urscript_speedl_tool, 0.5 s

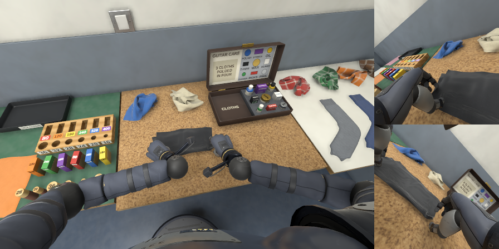R 117 660 340, -3 94 33, -30 -33 90, 17, tips 15 24 124, 15 69 125, 6 43 74, -10 40 66, -21 39 59. L -111 659 325, -3 94 33, 78 23 -58, 17, tips 15 -24 124, 15 -69 126, 6 -44 74, -10 -40 66, -21 -39 59. Base. Head -8 55. Camera 692, 0 82 58, 100 0 0

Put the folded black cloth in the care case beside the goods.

speedl(in_tool([-0.017, 0.021, -0.084, 0.21, 0.07, -0.12]), a=5) # right
rq_move(196) # right
set_thumb([-0.001, -0.007, 0.001]) # right
set_index([0.000, 0.007, 0.000]) # right
set_middle([0.000, 0.000, 0.000]) # right
set_ring([0.000, 0.000, 0.000]) # right
set_little([0.000, 0.000, 0.000]) # right
speedl(in_tool([-0.003, -0.025, -0.085, -0.18, -0.11, 0.52]), a=5) # left
rq_move(196) # left
set_thumb([0.000, 0.005, 0.000]) # left
set_index([0.000, -0.004, 0.000]) # left
set_middle([0.000, 0.000, 0.000]) # left
set_ring([0.000, 0.000, 0.000]) # left
set_little([0.000, 0.000, 0.000]) # left
set_base([0.000, 0.000, 0.000])
set_head([0.00, 0.00])
